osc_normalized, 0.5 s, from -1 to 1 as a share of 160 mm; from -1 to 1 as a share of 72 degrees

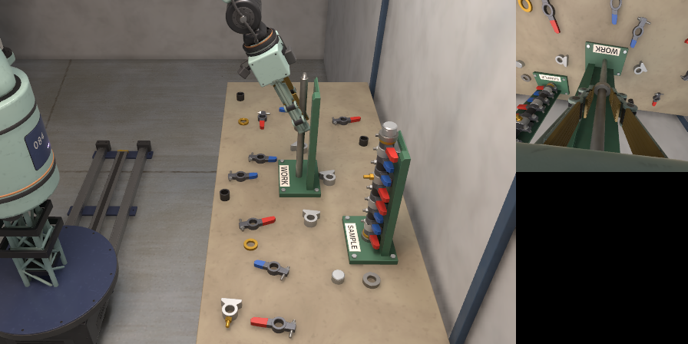R 877 0 216, 44 0 -90, 0 100 0, 40. Base. Camera 777 -1170 977, -1 78 -63, 100 1 -1

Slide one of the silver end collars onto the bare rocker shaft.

[0.000, -0.001, -0.653, 0.000, 0.000, 0.000, 0.65, 0.000, 0.000, 0.000]
